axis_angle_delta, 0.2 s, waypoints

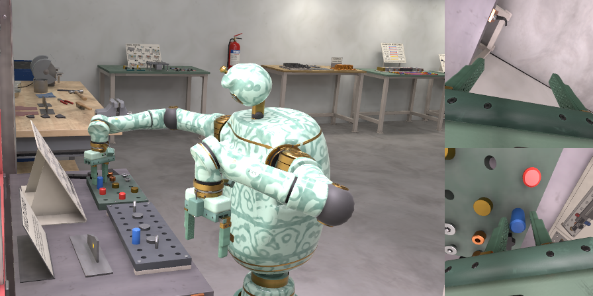R 482 -526 58, 0 0 -100, 87 49 0, 36. L 390 399 196, -1 0 -100, -34 94 0, 110. Base. Camera 819 1518 728, -37 -90 -25, -93 36 6

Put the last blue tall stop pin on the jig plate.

right position: 0.0 0.0 0.0; rotation: 0.96 -0.27 -0.02 0.4; gripper: 0.0
left position: 0.0 0.0 0.0
